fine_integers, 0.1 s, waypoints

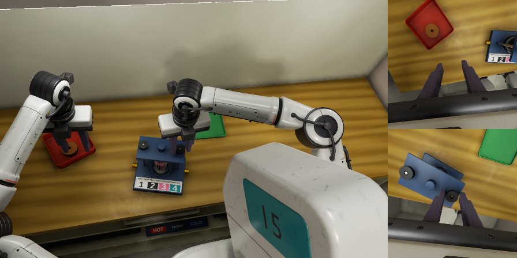R 462 54 173, 0 0 -100, 9 -100 0, 35. L 495 346 198, 0 0 -100, -8 -100 0, 45. Camera 43 187 990, 50 -19 -85, -19 -98 11
46238,5389,17297,31356,1384,18,3536,49508,34562,19789,-31392,1188,-42,4538

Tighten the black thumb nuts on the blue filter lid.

46292,5446,17271,28964,12133,42,3536,49484,34498,19739,-31355,1401,-30,4538
